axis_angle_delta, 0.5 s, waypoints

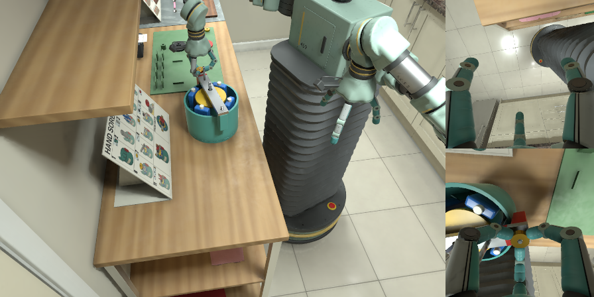R 444 -222 1053, -1 0 -100, -73 -68 1, 25, tips 0 -20 132, 19 10 132, -18 10 131. L 276 347 1188, 0 0 -100, 1 -100 0, 142, tips 0 82 147, 71 -41 147, -71 -41 147. Base. Camera 838 747 1780, -29 -59 -75, -88 47 -3

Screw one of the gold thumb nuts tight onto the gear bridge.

right position: -0.1 -0.1 0.1; rotation: 0.00 0.00 -1.00 60.3; gripper: 0.8; thumb: 0.0 0.7 -0.5; index: -1.0 -0.3 -0.5; middle: 1.0 -0.6 -0.6
left position: 0.0 -0.1 0.0; rotation: 0.93 -0.36 0.02 0.1; thumb: 0.0 0.0 0.0; index: 0.0 0.0 0.0; middle: 0.0 0.0 0.0
base: 0.0 0.0 0.0
